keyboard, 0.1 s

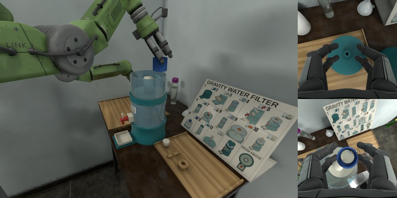R 58 66 548, 56 83 6, 11 0 -99, 47, tips 18 -32 146, 18 32 146, -18 34 147, -18 -34 146. L 6 367 814, 58 81 11, 19 0 -98, 44, tips 18 30 146, 18 -30 146, -18 -30 146, -18 29 147. Base. Camera 471, 0 42 91, 100 -1 0

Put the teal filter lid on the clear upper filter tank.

R> a12 f9 w10 x1
